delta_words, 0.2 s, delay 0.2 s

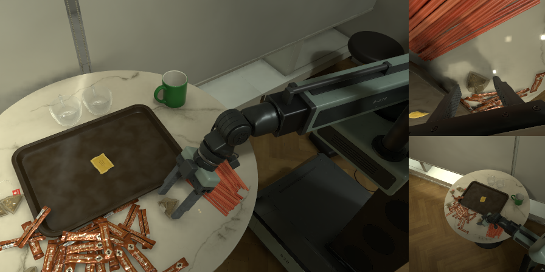R -21 771 444, -52 79 -31, 50 0 -86, 67. Camera 794, 6 75 65, 100 -8 0

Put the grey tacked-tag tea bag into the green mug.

R down 2 tipaway 1 tipright 1 close 54
